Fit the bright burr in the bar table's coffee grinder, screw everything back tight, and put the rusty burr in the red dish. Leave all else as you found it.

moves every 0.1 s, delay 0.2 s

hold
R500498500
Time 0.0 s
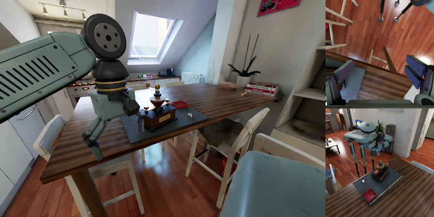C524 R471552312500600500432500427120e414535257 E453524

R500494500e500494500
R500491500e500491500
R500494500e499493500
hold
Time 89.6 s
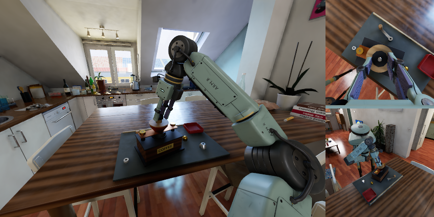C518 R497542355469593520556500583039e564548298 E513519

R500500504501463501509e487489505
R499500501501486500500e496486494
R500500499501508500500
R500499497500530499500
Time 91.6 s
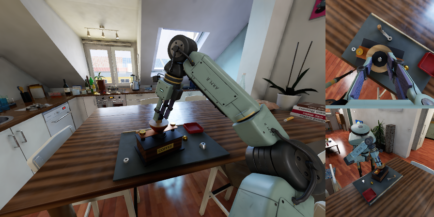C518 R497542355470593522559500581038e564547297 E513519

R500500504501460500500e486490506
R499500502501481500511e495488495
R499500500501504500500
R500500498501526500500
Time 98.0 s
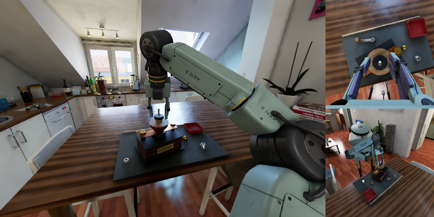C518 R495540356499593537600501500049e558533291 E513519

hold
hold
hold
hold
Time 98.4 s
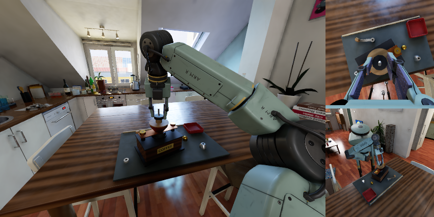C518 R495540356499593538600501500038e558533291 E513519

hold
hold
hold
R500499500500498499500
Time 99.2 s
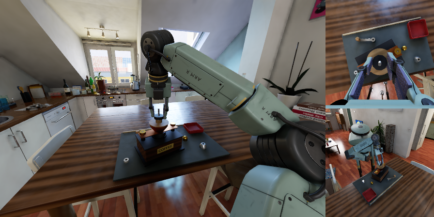C518 R495540356498593537600501504037e558533291 E513519

R500497500500490499500
R500497500500487499500
R500496500500482499500
R500496500500471499500
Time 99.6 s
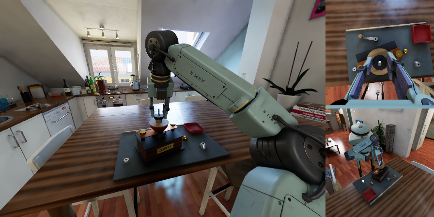C518 R495540356493593537598500518037e560536292 E513519

R500496500500458499500e502525520
R500497500500450499500e499522519
R500497500500448500500e496511513
R500496500500447500500e492502510
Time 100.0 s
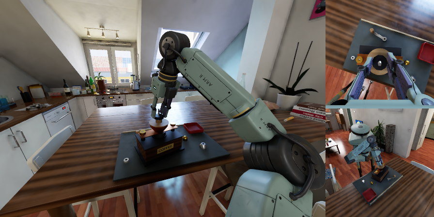C518 R495540356477593529578500562037e562544297 E513519

R500496500500449500500e487496510
R500495500500456500500e485487504
R500494500500468500500e488481496
R500494500500481500500e491483495
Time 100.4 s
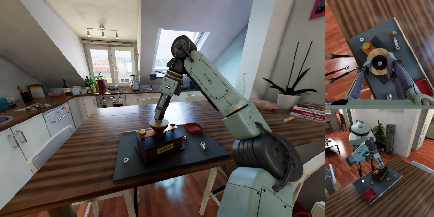C518 R495540356463593505514501599037e559547302 E513519

R500494500500492500500e494490497
hold
hold
R500494500500502500512
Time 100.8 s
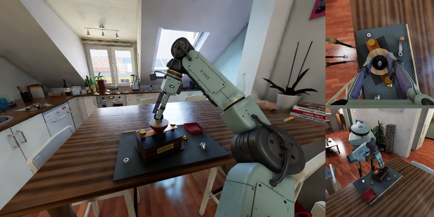C518 R495540356463593496490500599037e556541301 E513519

R500495499500510500500
R500495499500522500500
R500500500500538500500
R500502500500553500500e518489469
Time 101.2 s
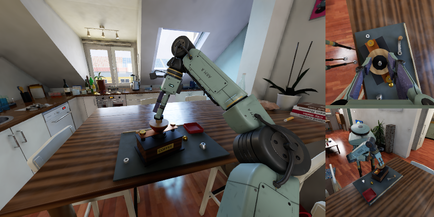C518 R495539356463593500500500600045e556541300 E513519

R500502499501558500500e512495480
R500501500501560500500e504498492
R500501501500559500500e496494498
R500501500500557501500e489489502
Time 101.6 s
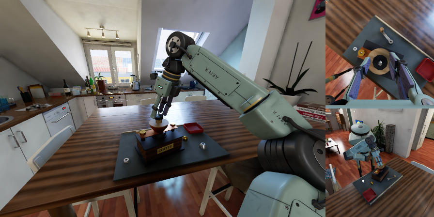C518 R495539356474593526569499573049e562537290 E513519

R499501499501546500500e488490504
R500501500501531500480e489495507
R500501500500516500500
hold
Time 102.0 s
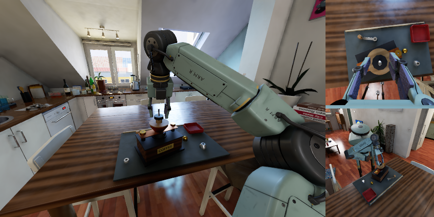C518 R495540356498593538600499508049e559534290 E513519

R500499500500501500500
hold
hold
hold
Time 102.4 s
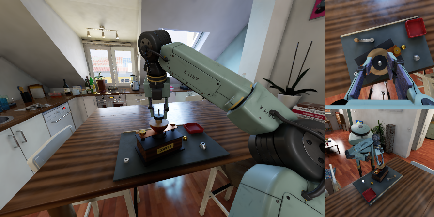C518 R495540356501593538600499498039e557533291 E513519

hold
R500499500500499500500
R500498500500497500500
R500497500500494500500
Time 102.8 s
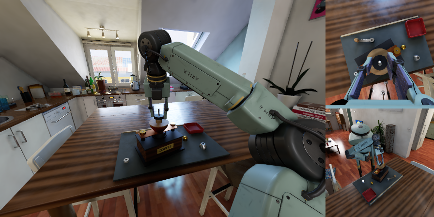C518 R495540356501593538600499499038e557533291 E513519

R500496500500492500500
R500496500500492500500
R500496500500491500500
R500496500500489500500
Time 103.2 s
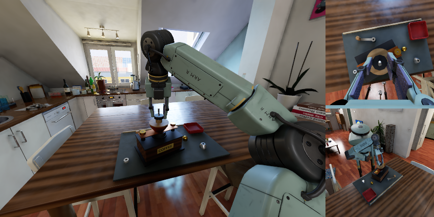C518 R495540356498593537600499507038e558534292 E513519

R500496500500484500500
R500496500500478500500e505515510
R500496500500466500500e505523516
R500496500500454501500e503524517
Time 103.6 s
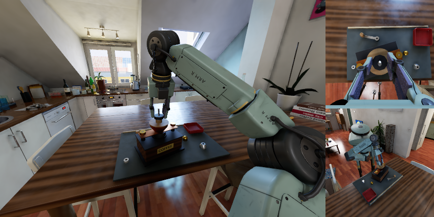C518 R495540356491593536596499527038e560537293 E513519

R500496500500448501500e500517513
R500497500500447500500e496508510
R500500500500447500500e490504513
R500500500500449500500e487495508
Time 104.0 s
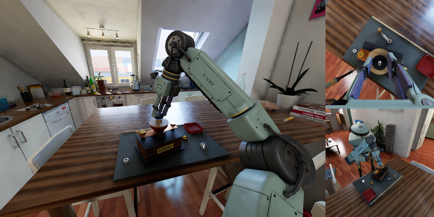C518 R495539356470593522559500581038e561546300 E513519

R500499500500461500500e488484499
R500498500500473500500e491481494
R500498500501486500500
hold
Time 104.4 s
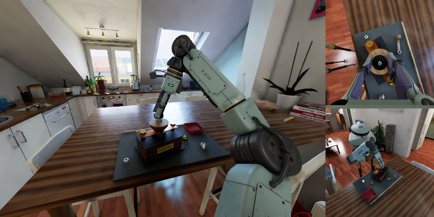C518 R495538356463593499498501600038e556544302 E513519

hold
R500498499500506500500
R500496500500513500500
R500493500500520500500
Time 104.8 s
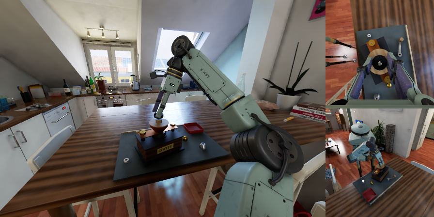C518 R495538356463593497490500600038e555541302 E513519

R500492500500526500500
R500491500500529500500
R500490499500529500500e504490485
R500490500500528500500e502497494
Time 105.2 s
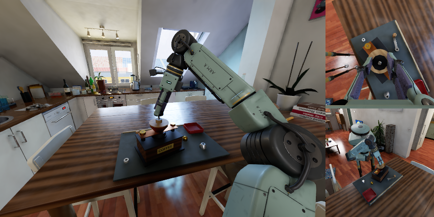C518 R495535356464593509523500597038e558537296 E513519

R500491500500528500500e500497496
R499491500500528500500e498494495
R499491499501527500500e497495498
R500492500501523500500e496498502
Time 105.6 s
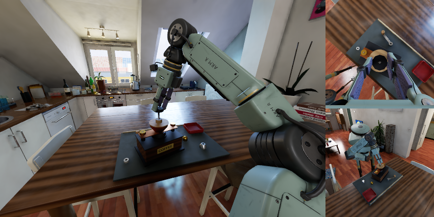C518 R495531356471593522560500580038e558534292 E513519

R500494500500519500500e495499504
R500494500499517501500e494499506
R499493500500515501500e494499506
R494489501504510502500e496500504
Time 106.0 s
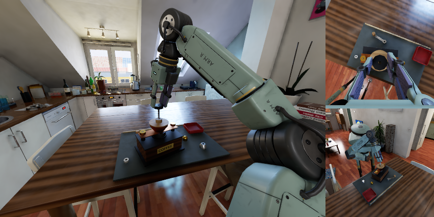C518 R495528356480593531583500556038e557533292 E513519

R487486503507505504500e495499504
R473486508506504504500e485500515
R459490513503505503500e470500527
R449497516502506502500e461501532
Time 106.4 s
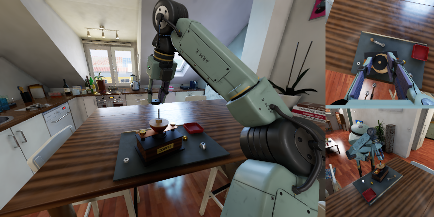C518 R491523357480590539590500544038e555532294 E513519

R448503516501507501500e458502530
R449508516500507501500e459502525
R452514515500507501500e463502520
R457522514497506498500e465504517
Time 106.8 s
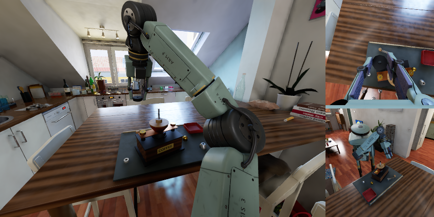C518 R470522364482589542593502535038e539533306 E513519

R467528512494505496500
R481529507495503496500
R493530503497501498500
R499538501498500499500
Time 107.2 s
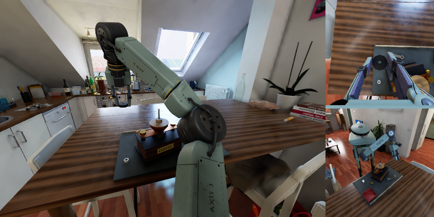C518 R454532369489592538596500527038e524534314 E513519

R501547501
R500554500
R501553500e521531510
R501553500
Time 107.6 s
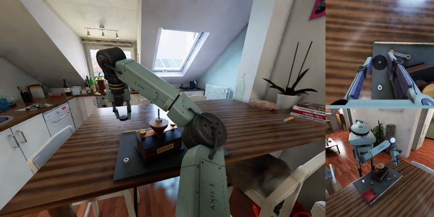C518 R453550370491593536596499527038e527541318 E513519

R500551500
R500540499
R500528499
R500517500
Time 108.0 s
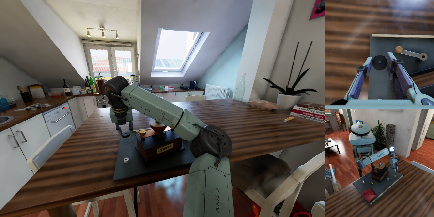C518 R453572370491593536596499527038e535553321 E513519

R500510500e505501498
R500505500e504497497
R500501500500500500516
hold
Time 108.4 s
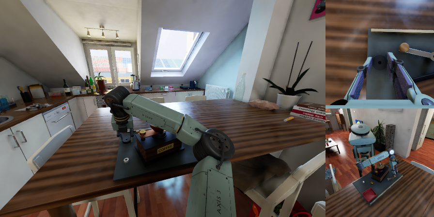C518 R453579370490593536596499527038e538556322 E513519

hold
R501501500
hold
hold
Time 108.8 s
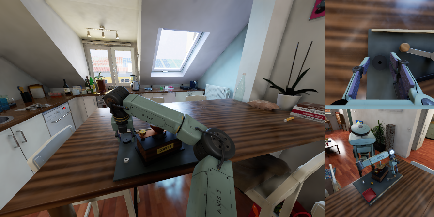C518 R453579370491593536596499527054e538556321 E513519

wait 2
R501493500
R501484500
R500469500
R499458500500500500486
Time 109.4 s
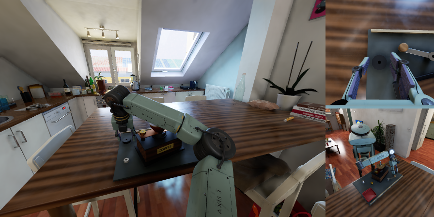C518 R453577370491593536596499527054e538555321 E513519

R499449500
R500447500
R500449500
R501454500e483480493
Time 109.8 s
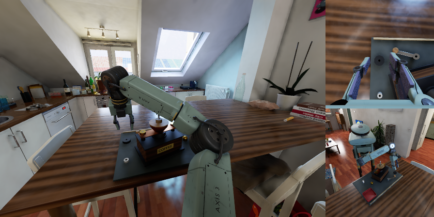C518 R453559370491593536596499527047e534547319 E513519

R507461498501498500500
R516469495501495500500
R529472492500490500500
R540473488500487500500
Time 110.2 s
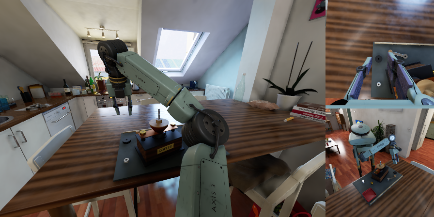C518 R455540369490593536596499529040e527537316 E513519

R546476486500485500500
R549480485500483500500
R551486484500482500500e535505484
R550493485499483500500e536504479
